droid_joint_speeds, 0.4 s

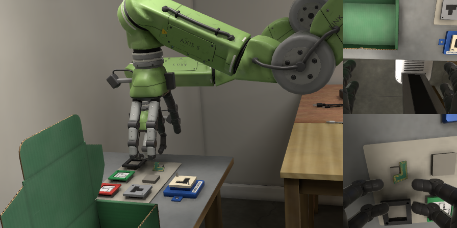R joints -5 -3 47 48 143 112 63, 520 -158 41, 0 0 -100, 7 100 0, 36, tips 18 -29 132, 18 24 130, -18 24 130, -18 -24 130. L joints -5 -57 89 83 113 156 -152, 352 175 217, 0 0 -100, 0 -100 0, 126, tips 18 74 147, 18 -74 147, -18 -74 147, -18 74 147. Torso joints 818. Base. Camera 18 953 495, 35 -90 -26, -94 -33 -9

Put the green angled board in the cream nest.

[-0.03, -0.05, -0.10, 0.21, 0.02, 0.05, 1.09, 0.71, 0.000, 0.005, -0.004, 0.000, 0.008, 0.001, 0.000, 0.008, 0.001, 0.000, -0.009, 0.002, 0.00, 0.00, 0.00, 0.01, 0.00, 0.00, 0.00, 0.00, 0.000, 0.000, 0.000, 0.000, 0.000, 0.000, 0.000, 0.000, 0.000, 0.000, 0.000, 0.000, 0.000, 0.000, 0.000, 0.000]
